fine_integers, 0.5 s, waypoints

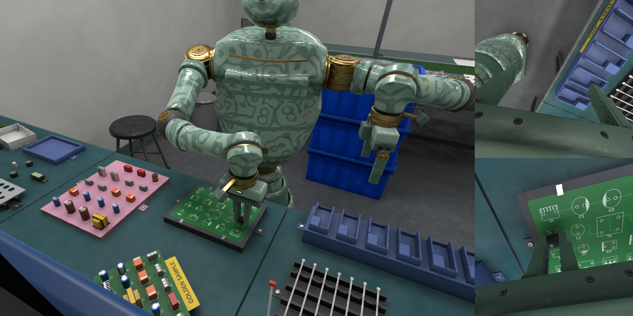R 528 6 34, 0 0 -100, -23 -97 0, 16. L 405 311 171, -1 0 -100, 100 1 -1, 110. Base. Camera 1070 102 574, -82 -17 -54, -21 98 2
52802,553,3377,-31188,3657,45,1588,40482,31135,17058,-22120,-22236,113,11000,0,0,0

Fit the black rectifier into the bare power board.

52753,528,2195,-31179,3664,44,1036,40454,31105,17084,-22123,-22237,106,11000,-9,-7,-1
